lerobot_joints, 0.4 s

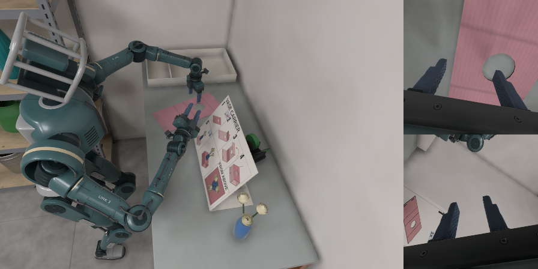R joints 60 27 -69 99 40 0 70, 528 97 241, 41 89 17, -68 18 71, 40. L joints 94 48 -109 59 101 -78 37, 564 419 43, 0 0 -100, 46 -89 0, 76. Torso joints 376. Base. Camera 427 -729 1018, 11 65 -75, 99 -10 6
{"right_j1.pos": 60.1, "right_j2.pos": 26.7, "right_j3.pos": -69.2, "right_j4.pos": 98.8, "right_j5.pos": 40.1, "right_j6.pos": 0.3, "right_j7.pos": 70.3, "right_grip.pos": 36, "left_j1.pos": 94.4, "left_j2.pos": 48.1, "left_j3.pos": -109.4, "left_j4.pos": 59.2, "left_j5.pos": 100.9, "left_j6.pos": -77.6, "left_j7.pos": 36.8, "left_grip.pos": 69, "t1.pos": 375.6, "forward.pos": 0.0, "left.pos": 0.0, "turn_left.pos": 0.0}

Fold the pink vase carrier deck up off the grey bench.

{"right_j1.pos": 60.2, "right_j2.pos": 26.7, "right_j3.pos": -69.2, "right_j4.pos": 98.9, "right_j5.pos": 40.1, "right_j6.pos": 0.2, "right_j7.pos": 70.4, "right_grip.pos": 36, "left_j1.pos": 94.5, "left_j2.pos": 47.6, "left_j3.pos": -112.1, "left_j4.pos": 58.6, "left_j5.pos": 102.5, "left_j6.pos": -75.5, "left_j7.pos": 36.2, "left_grip.pos": 69, "t1.pos": 374.5, "forward.pos": 0.0, "left.pos": 0.0, "turn_left.pos": 0.0}
